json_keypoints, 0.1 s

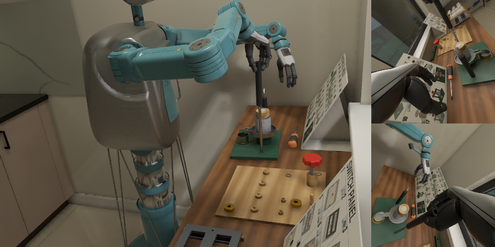R 459 -69 346, 0 0 -100, 80 60 0, 12, tips 15 32 124, 24 60 125, 6 59 125. L 587 190 202, 0 0 -100, -33 94 0, 58, tips 15 -10 125, 24 -83 125, 7 -83 126. Base. Camera 380 -1303 680, -14 91 -39, 99 10 -12
{"right": {"points": [459.4, -69.0, 465.9, 446.6, -78.3, 345.9, 472.4, -59.0, 346.0], "thumb": [15.2, 32.3, 123.9], "index": [24.1, 60.2, 125.3], "middle": [5.9, 58.7, 125.1]}, "left": {"points": [587.0, 190.4, 322.5, 573.9, 226.9, 202.4, 599.8, 153.6, 202.5], "thumb": [15.4, -10.2, 124.6], "index": [23.8, -82.7, 125.2], "middle": [6.6, -82.9, 125.6]}, "base": [0.0, 0.0, 0.000]}

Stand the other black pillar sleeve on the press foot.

{"right": {"points": [460.2, -68.4, 464.5, 452.3, -74.0, 344.5, 468.3, -62.0, 344.6], "thumb": [16.1, 45.2, 119.7], "index": [22.8, 52.6, 123.0], "middle": [6.3, 53.0, 122.8]}, "left": {"points": [586.7, 190.5, 322.6, 573.6, 227.2, 202.6, 599.5, 153.5, 202.6], "thumb": [15.2, -9.9, 124.6], "index": [23.7, -82.3, 125.2], "middle": [6.5, -83.1, 125.7]}, "base": [-0.2, -0.2, 0.000]}
